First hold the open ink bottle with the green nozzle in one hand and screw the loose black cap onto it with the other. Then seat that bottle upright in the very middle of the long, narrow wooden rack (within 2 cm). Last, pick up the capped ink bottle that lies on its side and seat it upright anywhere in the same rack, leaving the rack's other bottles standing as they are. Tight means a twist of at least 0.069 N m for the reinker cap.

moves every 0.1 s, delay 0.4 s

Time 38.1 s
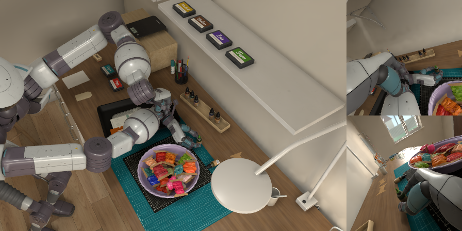C550 R527838492585552494492500400016t522532653i523582655m509554593e417784438 L483782493500600500451500413011t521459653i534427654m509428654e426724574

Rt502527491i504473489m500499496
Rt504537485i507464483
Rm500500496
Rt505537486i507464484m500500496
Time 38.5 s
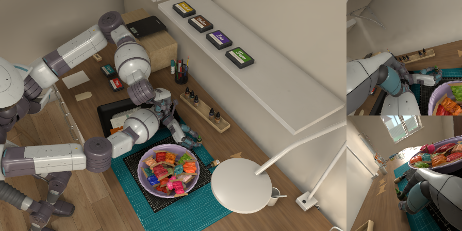C550 R527837492585552494492500400011t522534653i524578655m509554593e417784438 L483782493500600500451500413011t521459653i534427654m509428654e426724574

Rm500500496
Rm500500496
R500499500
R500495500499499500500m500500496
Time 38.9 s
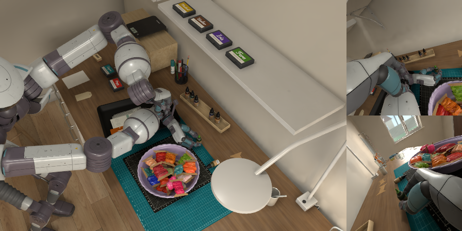C550 R527838492585552494492500400007t521536653i524575655m509554589e417784438 L483782493500600500451500413011t521459653i534427654m509428654e426724574

R500489500
R496481500500499500500m500501497
R490475500500498500500 L499500500
R478474499500495500500
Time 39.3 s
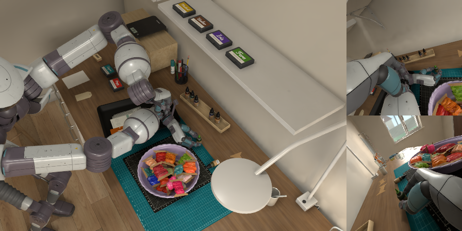C550 R527837492585552494492500400008t521536653i524575655m509554584e417784438 L483782493500600500451500413011t521459653i534427654m509428654e426724574

R467474499500493500500m500501499
R461474498500492500500e506485458 L500500499
R459474499500491500500
R459474499500491500500 L500500500
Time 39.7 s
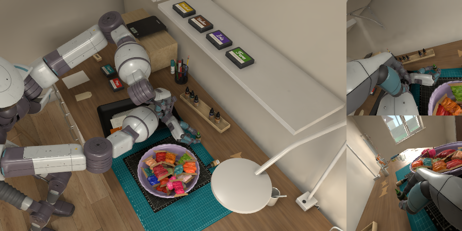C550 R525830492586552495495500400008t521536653i524575655m509555580e419779433 L483782493500600500451500413011t521459653i534427654m509428654e426724574

R459473500500491501500
R459474500500491501500
R461476499500491500500
R467480499500493500500
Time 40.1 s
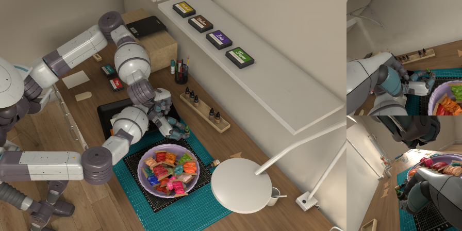C550 R511820492586551504505500400009t521536653i524575655m509556579e422772416 L483782493500600500451500413011t521459653i534427654m509428654e426724574

R473484500500494500500
R481488501500496500500
R488492500500497501500
R494496500
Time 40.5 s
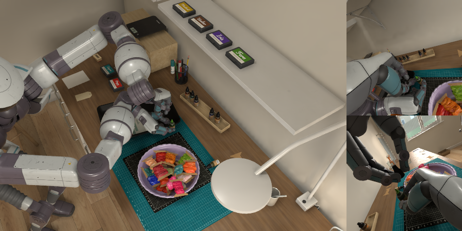C550 R491807493584551518521500402009t521536653i524575655m509556579e422764403 L483782493500600500451500413011t521459653i534427654m509428654e426724574

hold
hold
hold
L499503503
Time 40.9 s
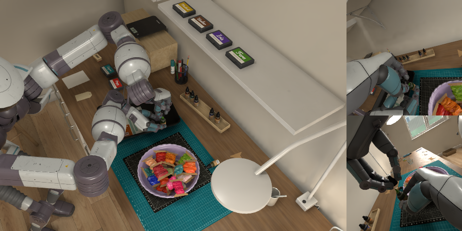C550 R482802493582552523528500404009t521536653i524575655m509556579e422760398 L483782493500600500451500413011t521459653i534427654m509428654e426724574

L499507505
L499510505
L499510503
L500509502
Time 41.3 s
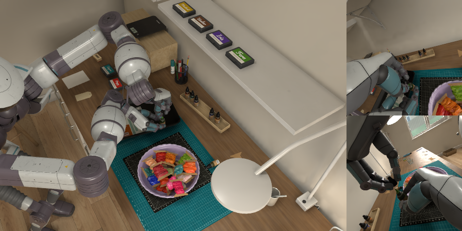C550 R481802493582552524528500404009t521536653i524575655m509556579e422760398 L483782493500600500451500413011t521459653i534427654m509428654e426724574

L500508501
Rt506537485i507465483
hold
hold
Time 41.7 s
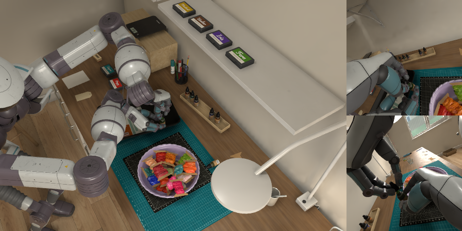C550 R482802493582552524528500404009t521536653i524575655m509556579e422760398 L483786495500600500451500413011t521459653i534427654m509428654e426726576

L500502499
L500505500
L500506500
L500506500
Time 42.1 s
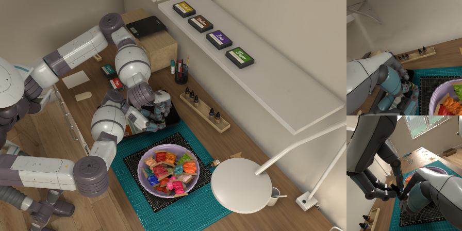C550 R481802493582552524528500404009t521536653i524575655m509556579e422760398 L483788495500600500451500413011t521459653i534427654m509428654e426727576

L500506499
L500505500500501500500e499497500
R500500499500497499500 L500503500500506500500e497499504
R500499499500493499500e498487488 L500502500500513500500m500502499
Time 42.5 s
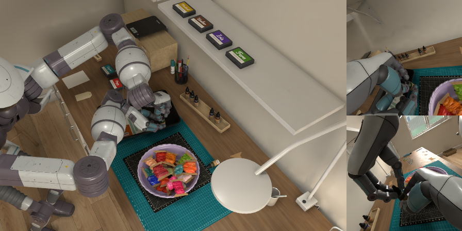C550 R481802493582552524528500404009t521536653i524575655m509556579e422760398 L483789495500600500451500413011t521459653i534427654m509428654e427728576

R501499498500489500500e497475484 L500502500500521500500t501493498i499505498
R501497498500487500500e495466478 L500500500500526500500i499506498m500503498
R500499497500485500500e493467475 L499502501500530500500m500503499
R502498497500484500500 L500500501499532500500
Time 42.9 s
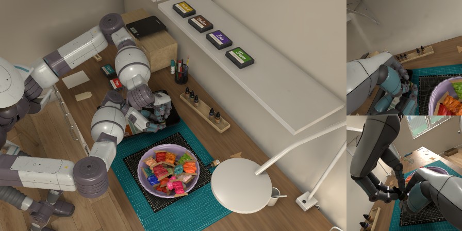C550 R482802493582552526531500405009t521536653i524575655m509556579e422760397 L483791495500600500446500416011t521459653i534427654m509428654e426728577

R502499497500483501500 L499502501499532500500t502492498e479511529
R502499497500483501500 L500502500499532500500
R502499496500483500500 L500501500499532500500
R502499497500483500500e489493469 L500501501499532500500e479513525
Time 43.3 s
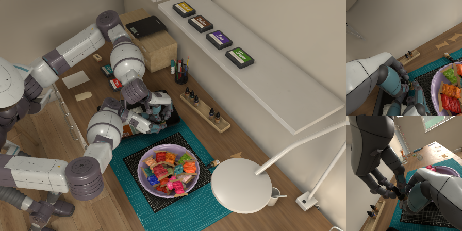C550 R482802492575551542549499413008t521537653i524575655m509556579e420748389 L483791495500600501417500444010t520459653i534428654m509429654e421729585

R502499497500483500500 L500501501499532500500
R503499497500483500500 L500501501499532500500
R503500497500483500500 L500502500499532501500e483512518
R504499497500484500500e488507471 L500501500499533501500
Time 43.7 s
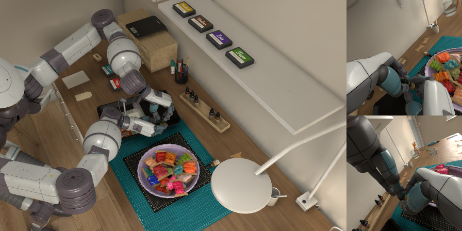C550 R483802492562552559569500427008t521537653i524575655m509556579e416745376 L483791495500600501401500488010t521459653i534428654m509429654e412734597

R504499497501484500500e488506473 L501501501498533501500
R504499498501483500500e489500479 L500501501498532501500
R504500498500483500500e490499482 L500501501499532500500
R504500498500484500500t507537486i507465484e491507482 L501501500499532500500
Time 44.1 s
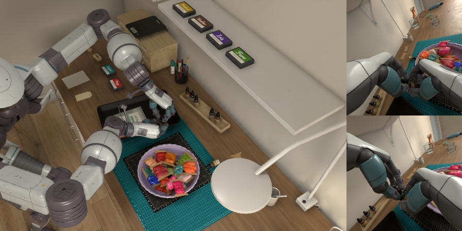C550 R483802492546552572584499447009t521536653i524575655m509556579e411743364 L483791495500600502406499535010t521459653i534428654m509429654e405739605

R504500498500484500500e492512483 L501501500499532501500
R505500498500483500500e493510486 L501501500500532501500
R505500499500483500500e495504491 L500501500500532501500
R505499499501484500500e498495498 L500500499499532501500
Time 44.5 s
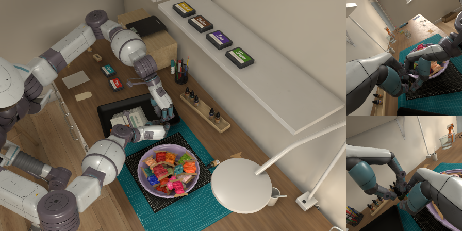C550 R484802492527552581595499469009t521536653i524575655m509556579e407744355 L483791495501600501433500574010t521459653i534428654m509429654e401742609

R505500500501484501500e500483504 L500500500499532501500
R505500500500484501500e503472513 L500500500500532501500
R505500500500484500500 L500500500501532501500
R505501500500484500500 L500500499501532501500
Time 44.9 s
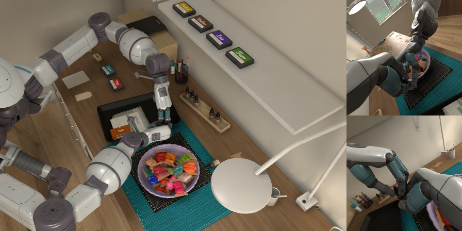C550 R484802492507553585600499493009t522536653i524575655m509556579e404747350 L483791495501600501475500597010t521459653i534428654m509429654e405744606

R506501501500483500500 L500501499500532501500
R506501501500484501500 L501500500500532501500e523499474
R505501501499484501500 L501500500501532501500
R505500501499484500500 L500500499501531500500
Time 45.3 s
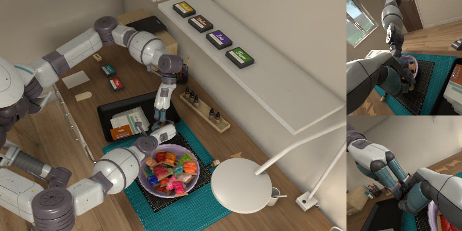C550 R485802492486552584599499517009t522536653i524575655m509556579e405737354 L483791495501600500522500597010t521459653i534428654m509429654e413745599

R505500501499485500500 L499499499501529500500e518498475
R504501502500486501500 L499500500501527500500
R504501502500489501500 L500500500501522500500
R503501501500492500500 L500500500502516500500
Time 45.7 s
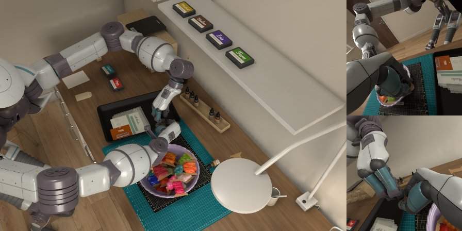C550 R485802492466552578591499541009t523536653i524575655m509556579e408725367 L483791495500600499565501576010t521459653i534428654m509429654e423746588

R502501501500496500500 L500499500502509500500
hold
L499500500
hold
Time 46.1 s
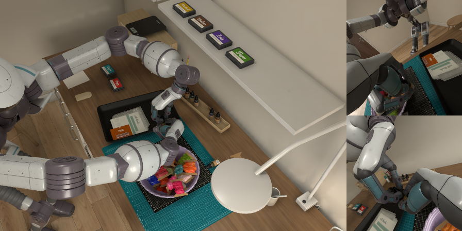C550 R486801492452552571583499556009t523536653i524575655m509556579e412725377 L483791495500600499586501550010t521459653i534428654m509429654e429746579

Lt501494499i499504499m500501500
Lt500498500i500501500
Lt500500499i500499500m500499500
Lt500500499
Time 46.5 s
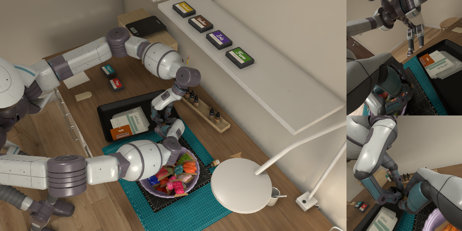C550 R486802493450552569581499559009t523536653i524575655m509556579e413725379 L483791495500600500590500543010t521459653i534428654m509429654e430746577

Lt500500499i500499500m500498500
R501500500 Lt501500500i500498500
Lt501502500i500496500m500496500
Lt501506500i500492500m500491500
Lt501506500
Lt500504500i500495500
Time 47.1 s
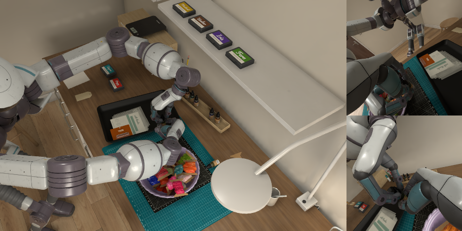C550 R486802493450552569581499559009t523536653i524575655m509556579e413725379 L483791495500600500590500543014t520462653i534427654m509428654e430746577

L500500500500499500500t500499500m500498500
R499500500500503500500 L500500500500494500500e497496504
R497499499500506500500e496497489 L500500500500488500500
R496498498500510500500 L500499501500480500500e490500516
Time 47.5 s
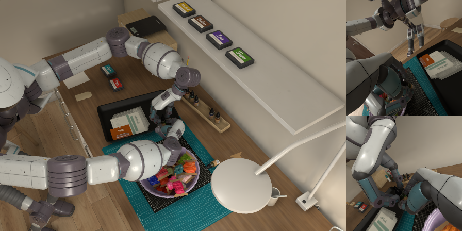C550 R486802493450552569581499559009t523536653i524575655m509556579e413725379 L483791495500600501590500543027t521467653i534420654m509420654e430746577

R496501498499513500500 L499501501500474500500
R498498499500515500500 L500498501499471500500
R496500499500516500500 L499499501499470500500e480499527
R496499498500516499500t505537485 L500500500499469499500
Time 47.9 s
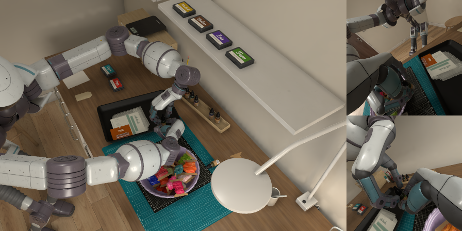C550 R486801493453552571583499555009t523536653i524575655m509556579e412724377 L483791495500600501586500551028t521467653i534418654m509418654e429745579

R497499498500516499500 L500499500499469499500
R497500499500515500500 L500500500499471500500e479499523
R497500500500513500500 L500500501499473500500
R498500500501511500500e496538478 L500500500500478499500
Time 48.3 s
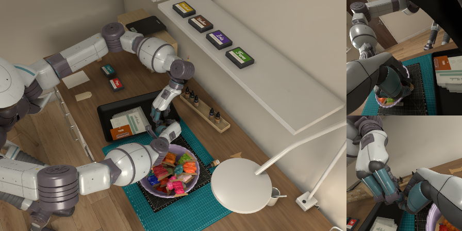C550 R485802492469552580593500536009t523536653i524575655m509556579e408725366 L483791495499600501558500582028t521466653i534418654m509418654e422746589

R498500499501508500500 L500499500500484499500
R499500499500504500500 L500499500499491500500
hold
hold
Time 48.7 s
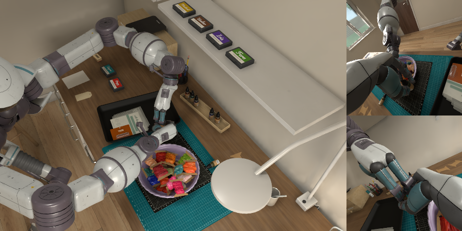C550 R485802492486553584599500517009t523536653i524575655m509556579e405735355 L483791495499600501523500597028t521466653i534418654m509418654e414745598

hold
L501501500
L501502500t500499500m500501500
Lt500495500i500504500m500504500
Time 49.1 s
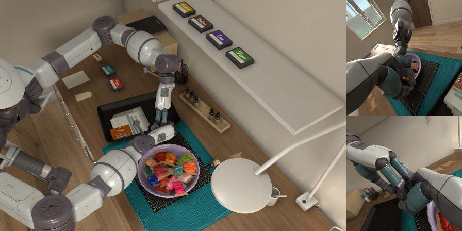C550 R484801491494552585600500507009t523536653i524575655m509556579e404743350 L483791495499600500502500600028t521466653i534418654m509418654e411746601

Lt500492500i500507500m500508500
Lt500490500i500510500m500510500
Lt500499500i499500500m500501500
Lt500495498i499501499m500501499
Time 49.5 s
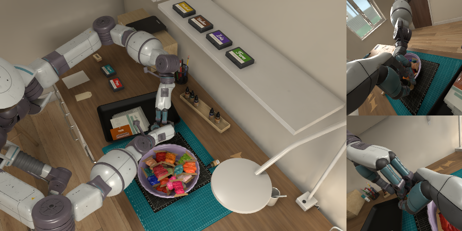C550 R485802492494552585600500507009t523536653i524575655m509556579e404743350 L483791495500600500502500600028t521466653i534418654m509418654e411746601

Lt501489497i499503499m500503498
Lt501488497i499506499m500505498
Rt504537485 Lm500505498
Lt501489497i499507498m500506498
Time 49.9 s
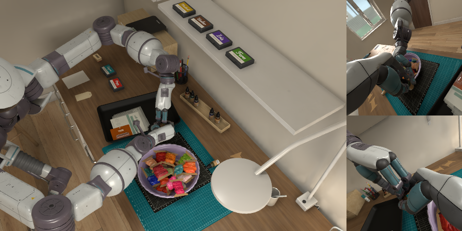C550 R484802492494552585600500507009t523536653i524575655m509556579e404743350 L483792495500600500503500600012t521459653i534426655m509426654e411746601

Lt501493498i500504499m500504499
hold
hold
R501501501500497500500 L500500500501506499500t500493498e503495496
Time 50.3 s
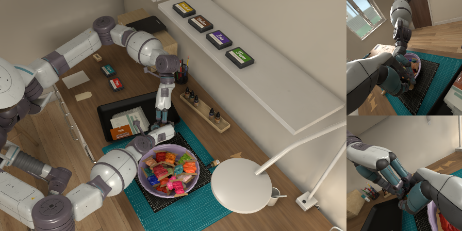C550 R485802492494552585600500507009t523536653i524575655m509556579e404743350 L483792495500600500503500600010t522456652i533425654m509426654e411746601

R501501501500494500500 L500500500501512499500
R502501500500491501500 L500499500500519500500
R503501501500488500500 L500500500500524500500t500492498i499504499
R504501501499486500500 L501500500500527500500t500491497i499505498m499505498
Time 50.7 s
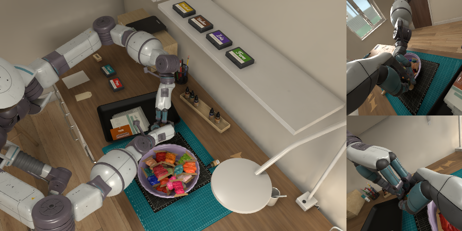C550 R484802492494552585600500508009t522536653i524575655m509556579e404743350 L483792495500600500504500600011t522457653i534425654m509426654e411746601

R504501501499485500500 L501500500500529501500t500489497i499506498e520498477
R503500500499486500500 L500499500501528501500t499488496
R503500500500487501500 L500499499501525500500
R502501500500489501500 L499500499501520500500i499507498
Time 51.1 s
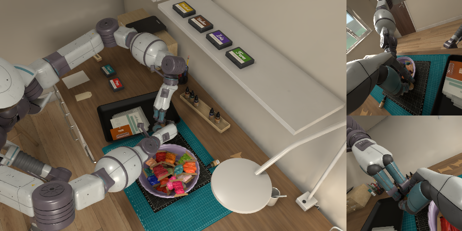C550 R485802492481552583597499523009t522536653i524575655m509556579e406732357 L483792495501600500533500594010t523457653i534425655m509427654e415746597

R502501501499492500500 L500499500501515501500
R501501500499496500500 L500499500501509501500t495489497m501502499
hold
hold
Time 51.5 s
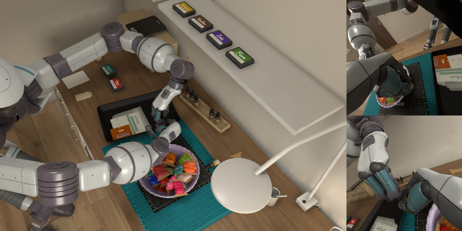C550 R485801492465552578591500541009t522536653i524575655m509556579e408722370 L484792495501600500566500575009t525456653i534425655m508428653e423746588

hold
R501501500500498500500 L499499501500503500500t493489496
R502501500500496501500 L499499501500507500500e503495495
R502501500500495501500 L500500500500512500500t498488496i498510497m500502500
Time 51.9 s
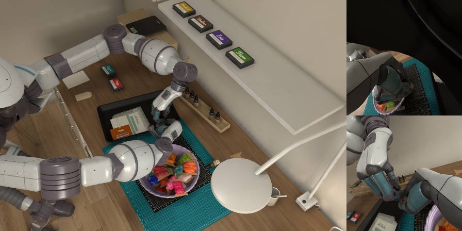C550 R485801492461553576589500546009t523536653i524575655m509556579e409720374 L484792495500600500574500567010t526457653i534425655m508429653e426747584

R502501500500494500500 L500499500500514500500
R502501500500495500500 L500499499500512500500
R502501500500496500500 L500500500500510500500
hold
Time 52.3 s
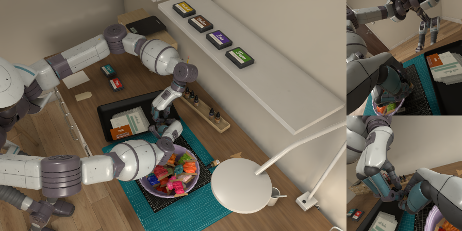C550 R485801492458553574587500549009t523536653i524575655m509556579e410720376 L484792495500600500579500562009t521456653i534424655m508430653e427746583

L499499500501502500500
hold
hold
Rt502529490i505473489
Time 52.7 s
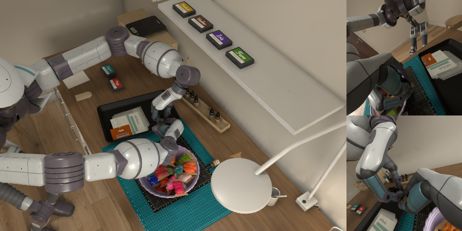C550 R485801493453553571583500555009t523536653i524575655m509556579e411721379 L484792495500600499588500548008t523456653i534425655m508431653e429746579

Rt501510497i502491497
Rt500499500i499500500
Ri499501500 Lt496488496i498510497
Rt499500500
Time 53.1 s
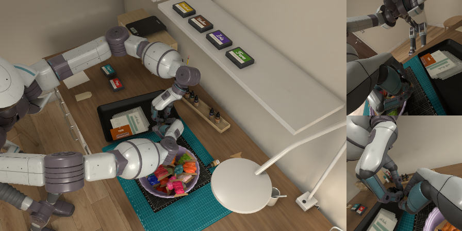C550 R485801493453553571583500555009t523536653i524575655m509556579e411721379 L484792495500600500588500547008t523456653i534425655m508430653e430746578

R500501500i500501500
Rt500498500i500502500
Rt499495499i499508499m500499503
Rt499493500i498512499m500498505
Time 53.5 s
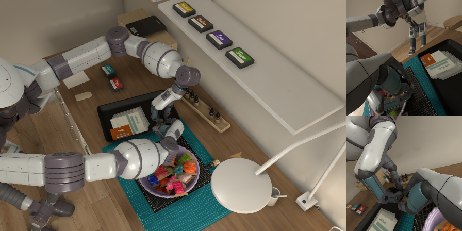C550 R486801492453553571584500555013t523533653i524577655m509556579e411721379 L484792495500600500588500547008t520456653i534425655m508429654e430746578

Rt499493500i498511500m500499509 Lt501489497m501504498
Rt499497500m500499509
Ri500502500m500500507
Rm500500503 Lt502488497
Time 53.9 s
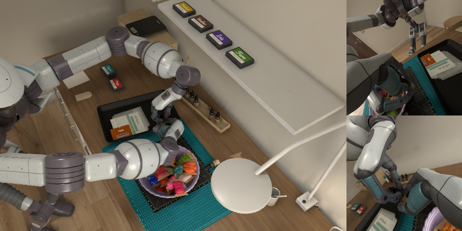C550 R486802492453553571583500555018t522530653i523582654m509555581e412721379 L484791495500600500588500547008t519456652i534426655m508428654e430746578

R503500496m500501502
R507500490500500501500
R511500484 L502501502500497500500t501490497i498508497m500503499
R513500481 L505502505500494500500t501492498i498507498m500502500
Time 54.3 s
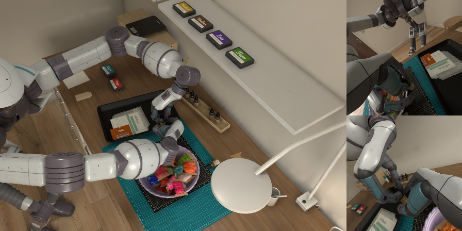C550 R486802492453553571583500555026t521525653i522591655m509554590e412721379 L484792495500600500588500547009t519456653i534426655m509428654e430746578

R511501483m500500501 L508503508500489500500
R508500488 L511504511500485500500m500502499e493500511
R504500494e500499502 L515505515500481500500i498508497e489500514
L517505517500478500500t502491497e488503517
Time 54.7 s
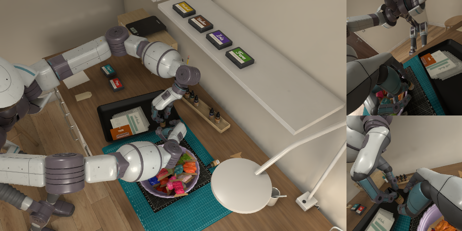C550 R489802487453552571583501555027t521525653i522591654m509554592e412722379 L484792496500600500587500550009t520456653i534426655m509428654e429746578

L518506518499475499500e487503519
R500500500 L519507519499474499500t502489496m500503499
L519506519500474500500t502488496i498509497
L520507519500474500500t502487496m500504499
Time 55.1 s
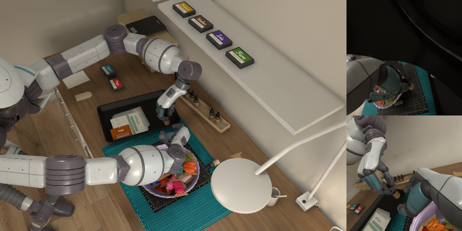C550 R492802483453552571583501555027t521525653i522591654m509554593e412723378 L489794500500600501575500566010t520457653i534426655m509428654e427746583

L520507519500474499500e485502518
L519507519500474499500e485500517
L519506519500474499500e484501517
L519506518500474499500e486500515
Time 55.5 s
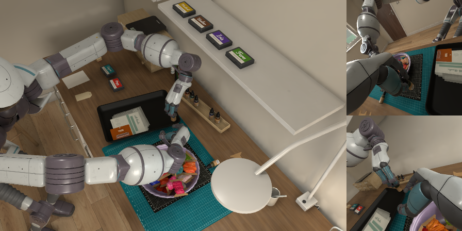C550 R492802483453552571583501555027t521525653i522591654m509554593e412722379 L498796509499600501540500591009t521456653i534426655m509428654e421748590

L519507519500474499500
L520506519500474499500
L519507519500474499500
L519507518500474499500
